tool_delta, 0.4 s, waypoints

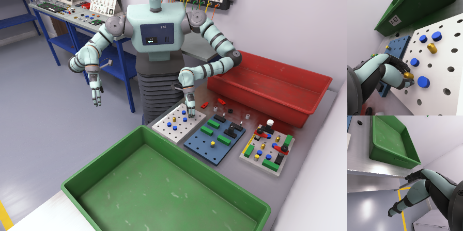R -361 590 791, 0 100 0, 8 0 -100, 81, tips 13 -10 103, 18 89 104, 3 90 105. L 65 749 836, 0 100 0, -28 0 96, 20, tips 13 -23 104, 20 -55 105, 5 -56 105. Base. Camera 783, -2 67 74, 100 3 0

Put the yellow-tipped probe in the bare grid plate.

R500500500t500500500 L500500490500500501504t500502500i500497500m500497500 B500500500
